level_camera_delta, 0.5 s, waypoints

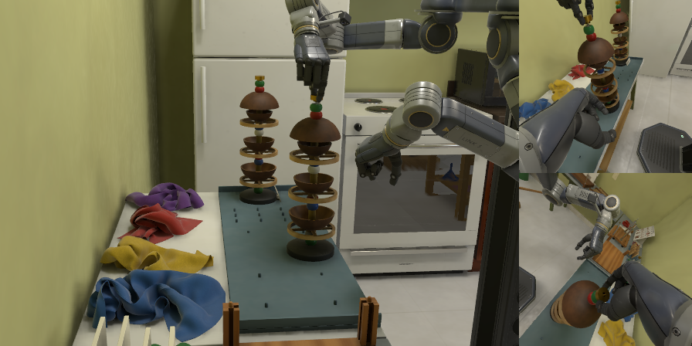R 137 194 1314, 0 100 1, 17 1 -98, 12, tips 14 27 124, 15 65 125, 6 44 73, -10 40 65, -21 39 59. L 269 348 1165, 26 91 34, 79 0 -62, 19, tips 15 -23 125, 16 -71 125, 6 -43 74, -10 -40 66, -22 -39 60. Base. Camera 601, 0 28 96, 100 -1 0

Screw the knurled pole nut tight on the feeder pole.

R501500500499607501488t503516495i503483494m500500494r500500494l501501496 L500500501500500500499t500500500i500500500m500500500r500500500l500500500 B500500500
